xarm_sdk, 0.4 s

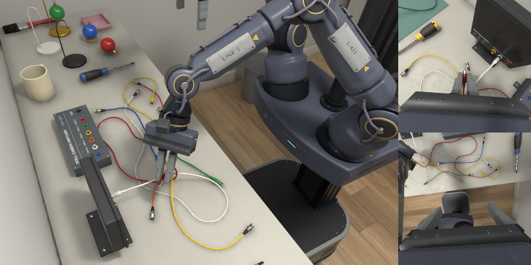R 405 -186 1146, 0 0 -100, 0 -100 0, 110. L 597 77 906, 36 35 -86, 68 -73 0, 10. Base. Camera 747 507 1521, -34 -61 -72, -89 45 4
right.set_servo_cartesian([405.4, -185.9, 1146.4, -179.9, 0.1, -0.1])
right.set_gripper_position(850)
left.set_servo_cartesian([596.8, 77.0, 906.3, -179.7, -30.2, 43.0])
left.set_gripper_position(77)
base.move(0.0, 0.0, 0.0)

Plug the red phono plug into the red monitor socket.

right.set_servo_cartesian([405.4, -185.7, 1146.2, -180.0, 0.1, -0.1])
left.set_servo_cartesian([618.2, 53.0, 909.1, -179.8, -30.0, 25.8])
left.set_gripper_position(0)
